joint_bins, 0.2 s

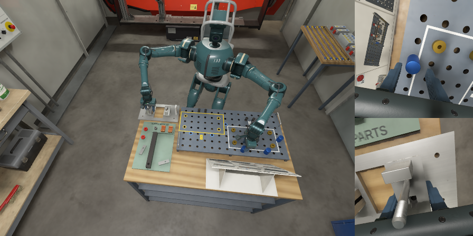R joints 104 46 -122 86 -78 68 13, 517 -294 854, 1 1 -100, 38 -93 0, 45. L joints 105 58 -112 71 -80 83 -57, 523 446 922, 0 1 -100, -93 -38 0, 48. Torso joints 348. Base. Camera 1129 314 1915, -49 -29 -82, -48 88 -3

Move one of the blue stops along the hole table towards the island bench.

128 128 128 128 128 128 128 81 122 128 128 127 127 122 127 111 128 128 128 128
